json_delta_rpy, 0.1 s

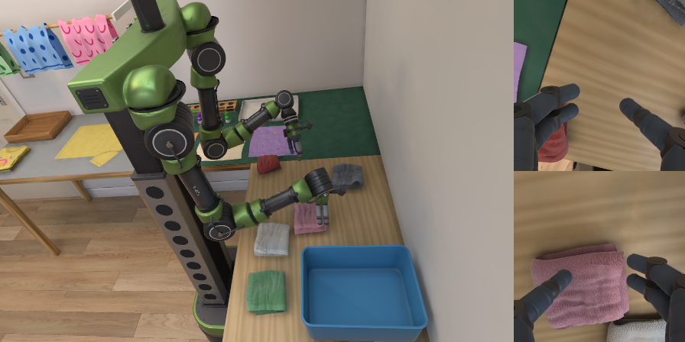R 444 -65 70, 2 -4 -100, 0 -100 4, 57, tips 0 -38 146, 12 37 147, -12 36 147. L 350 243 110, 2 -7 -100, 33 -94 7, 42, tips 0 30 145, 12 -29 147, -12 -29 147. Base. Camera 446 -897 1062, -18 73 -66, 98 9 -17

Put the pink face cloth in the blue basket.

{"right": {"position": {"x": -7.6, "y": 6.3, "z": -0.7}, "rotation": {"roll": 0.6, "pitch": 0.2, "yaw": 0.0}, "grip": 0.56, "thumb": {"thumb_x": 0.0, "thumb_y": -2.2, "thumb_z": 0.0}, "index": {"index_x": 0.0, "index_y": 2.1, "index_z": 0.0}, "middle": {"middle_x": 0.0, "middle_y": 2.2, "middle_z": 0.0}}, "left": {"grip": 0.34}}
